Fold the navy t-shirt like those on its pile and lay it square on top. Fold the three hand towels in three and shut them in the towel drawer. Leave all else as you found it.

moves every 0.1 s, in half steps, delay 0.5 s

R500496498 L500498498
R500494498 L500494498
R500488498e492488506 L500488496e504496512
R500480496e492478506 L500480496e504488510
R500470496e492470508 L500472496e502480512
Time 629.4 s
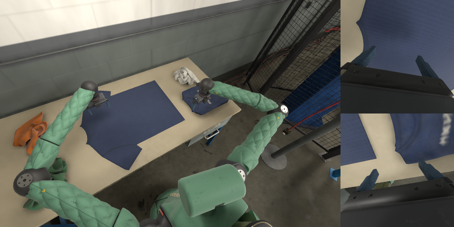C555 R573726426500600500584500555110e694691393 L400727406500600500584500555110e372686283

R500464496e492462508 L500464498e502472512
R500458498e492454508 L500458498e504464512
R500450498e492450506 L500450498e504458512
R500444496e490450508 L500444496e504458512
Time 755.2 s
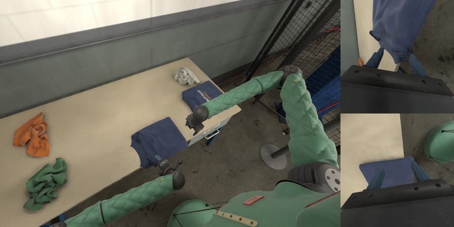C555 R555725375494600508558510419072e671627404 L503739324458564564537577447071e416686232

R528480495504500502503 L511536484527500519500e524546491
R524482495 L510532486525500515500e525552473
R522486495502500502500 L508532486520502513500e525552461
R516488495 L504524490516500511500e521540467
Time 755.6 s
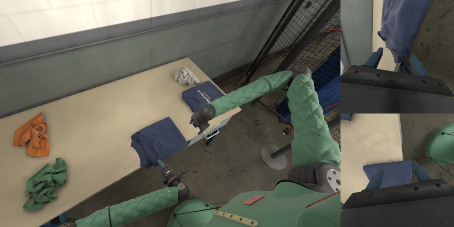C555 R561720375493599510558513419076e680624402 L506744320450543575525590465075e420694232

R512490496502500500500 L502520492512500510503e517530475
R508494498 L502512494508500506500e513522478
R506496498 L502508496504500504500e509518480
L500502496
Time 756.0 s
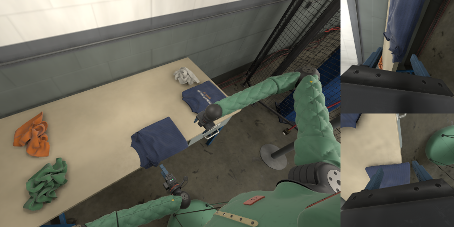C555 R567717375491599513558516420079e688623399 L508752317446521581512598483078e426705229

hold
hold
hold
hold
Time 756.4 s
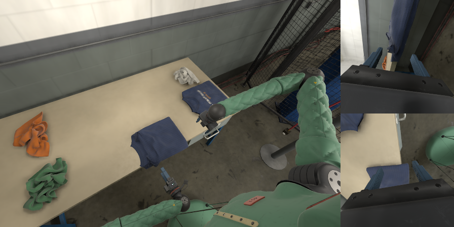C555 R570715374490599514557517420079e692623397 L509756316445510583506599491078e430712223

hold
hold
hold
R498498494 L498498496
R496498494
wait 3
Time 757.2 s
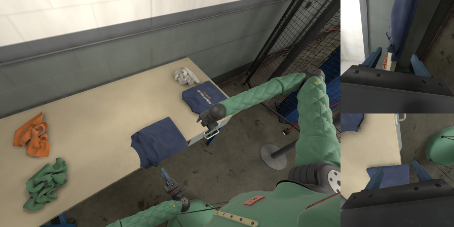C555 R571715374491599514557517420079e692623397 L509757315445509583505600493081e430713221

L500498498
R498498494500500502500
R494502488496500504500
R489508480492502506500e490502504
R485512474490502506500
R479516469486502508500
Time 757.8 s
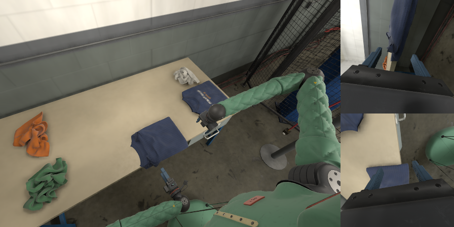C555 R570715374491599514557517420079e691623397 L509757315445509583505600493081e430713221

R475520463484502511500
R473520457480502515500e486518504
R468520449477504517500e488516506
R466520443475504517500e486524506 Le498500500
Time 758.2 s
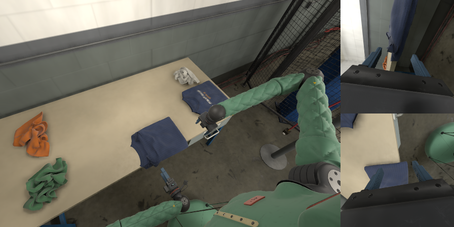C555 R569716371487599510556516419079e691624397 L509757315445509583505600493081e430713221

R462520437473506519500e484530509
R460520433469508521500e482536505
R456514429465510523500e482534505
R454512430463512523500e484540505
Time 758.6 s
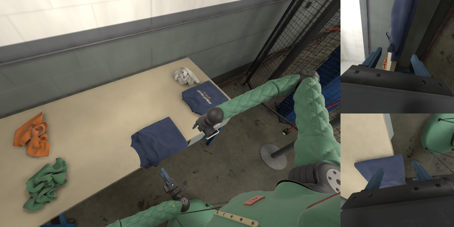C555 R563721364479598498554510416079e689627398 L509757315445509583505600493081e430713221

R452508428463514523500e482546505
R450504428459518525500e484544505
R450498432457520525500e484546503
R450494438457522525500e486552500
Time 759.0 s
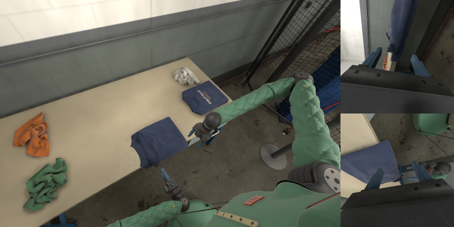C555 R555726351465591479549499413079e687632399 L509757315445509583505600493081e430714221

R452490444457524525500e486554498
R452486450453528526500e486556496 L500498498
R452482456453530526500e484560495
R455482466455532526500e484560497
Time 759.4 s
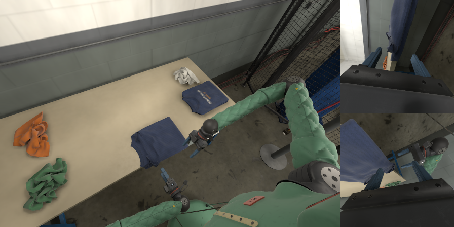C555 R546728338450578462542483411079e684641400 L509757315445509583505600493081e430713221

R459484477455534524500e482556495
R466486489453536522500e482552495
R468490503455542520500e484556491
R474494509455542520500e489566484
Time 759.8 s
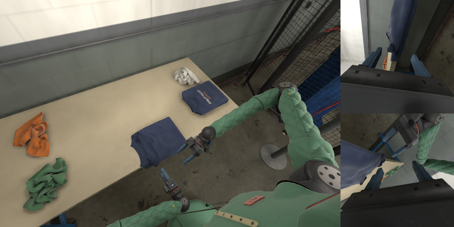C555 R534726326428548451529457414079e681651400 L509757315445509583505600493081e430713221

R485500517457542519500e491564482
R493506524459544517500e493564480
R501514530461546515500e495564478
R507520534462544513500e495560478
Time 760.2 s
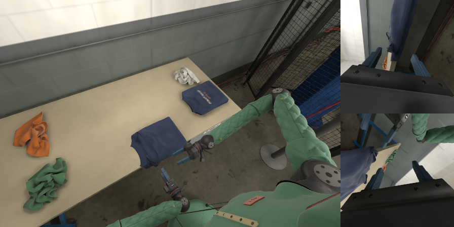C555 R526723323411520460518434427079e679662398 L509757315445509583505600493081e430714221

R515528536464546513500e495560476
R523532535466546511500e497556476
R531536535470544509500e499552474
R537542533472544507500e499552474
